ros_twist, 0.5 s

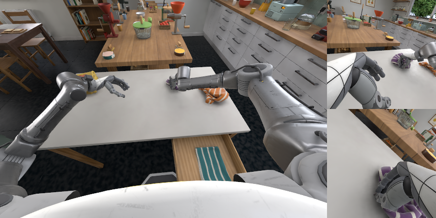R 785 -137 815, 0 0 -100, 98 22 0, 0, tips 18 47 131, 24 61 134, 6 62 133, -11 60 131. L 595 173 987, -12 -70 -71, -99 17 0, 49, tips 13 -18 134, 25 -83 136, 6 -84 135, -11 -84 131. Base. Camera 129 -5 1415, 60 -5 -80, -9 -100 0

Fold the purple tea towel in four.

right_twist: {linear: {x: -0.003, y: 0.005, z: 0.020}, angular: {x: 0.00, y: -0.01, z: 0.00}}
right_gripper: {position: 0.000}
right_thumb: {thumb_x: 0.000, thumb_y: 0.005, thumb_z: -0.002}
right_index: {index_x: -0.001, index_y: -0.005, index_z: -0.001}
right_middle: {middle_x: 0.000, middle_y: -0.004, middle_z: 0.000}
right_ring: {ring_x: 0.000, ring_y: -0.004, ring_z: 0.001}
left_twist: {linear: {x: 0.000, y: 0.000, z: 0.000}, angular: {x: 0.00, y: 0.00, z: 0.00}}
left_gripper: {position: 0.049}
left_thumb: {thumb_x: 0.000, thumb_y: 0.000, thumb_z: 0.000}
left_index: {index_x: 0.000, index_y: 0.000, index_z: 0.000}
left_middle: {middle_x: 0.000, middle_y: 0.000, middle_z: 0.000}
left_ring: {ring_x: 0.000, ring_y: 0.000, ring_z: 0.000}
cmd_vel: {linear: {x: 0.000, y: 0.000}, angular: {z: 0.000}}
